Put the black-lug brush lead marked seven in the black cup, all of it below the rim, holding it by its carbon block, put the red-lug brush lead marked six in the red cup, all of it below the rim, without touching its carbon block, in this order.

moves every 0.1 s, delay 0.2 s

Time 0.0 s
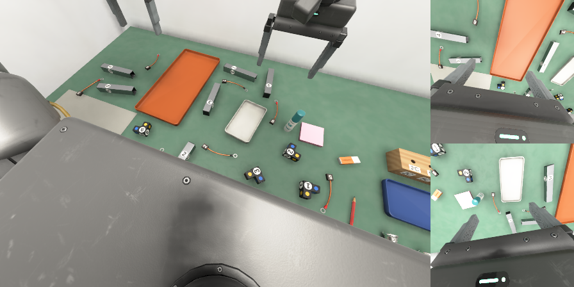C565 R542560327500600500407500537110e568467265 L446560371500600500593500463110e405485324

hold
B500500505
B500500519
L499500500 B500500537
L497500499 B500500551
R497499500 B500500561
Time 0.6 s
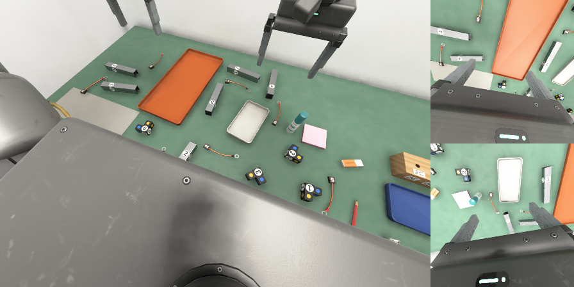C565 R542560327500600500407500537110e567467265 L446560371500600500593500463110e405485324

L498500499 B500500564
R500500500 B500500561
B500500551
B500500537
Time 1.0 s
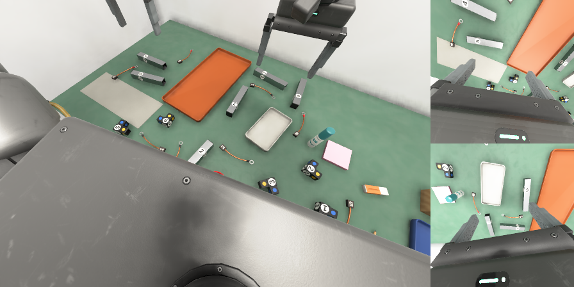C565 R542560327500600500407500537110e568467265 L446560371500600500593500463110e405485324

L502500500 B500500520
R502500499
L503499501
hold
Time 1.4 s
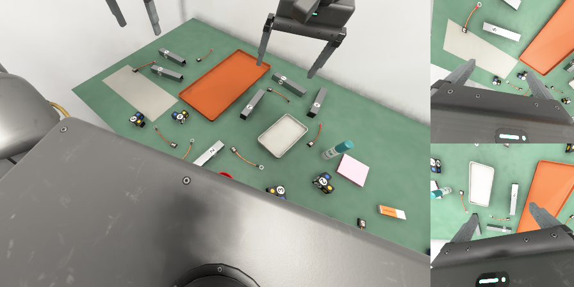C565 R542560327500600500407500537110e568467265 L446560371500600500593500463110e405485324

hold
hold
R502506506500507500493
R505513513500516500478
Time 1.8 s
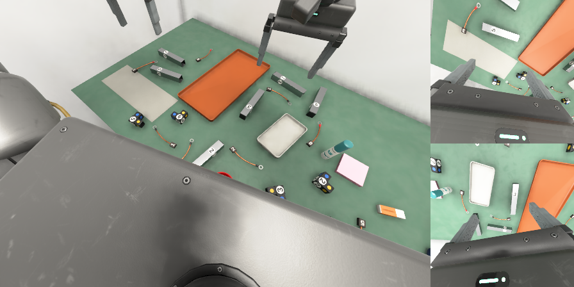C565 R542560327500600500407500537110e568467265 L446560371500600500593500463110e406485324

R509521521500525500500e509518525
R510526526500531500471e513525531
R511529529500535500500e515531535
R512530530500537500483e514535535
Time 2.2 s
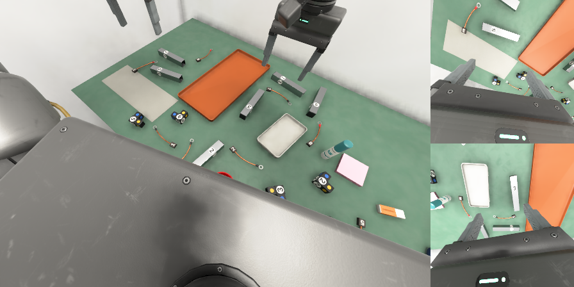C565 R545568335500600500424500566074e571475275 L446560371500600500593500463110e405485324

R513530531501538500500e513539534
R512531531501538500489e508539531
R512530530500538500500e502537528
R512529530500537499497e498536525
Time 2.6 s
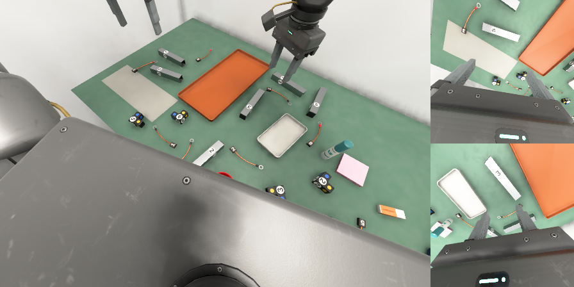C565 R550580348500600500470500595048e576490289 L446560371500600500593500463110e405485324

R511527530501536499500e497539524
R510524528501533500500e495538521
R509519522501527500500
R507513515501519499500
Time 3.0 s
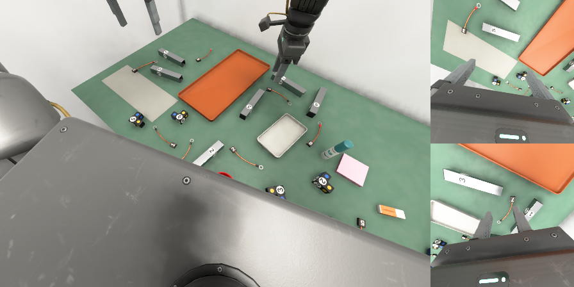C565 R555592360499600500522501597045e574506300 L446560371500600500593500463110e405485324

R503506508501510499500
R500501503500503500500
hold
R500500500
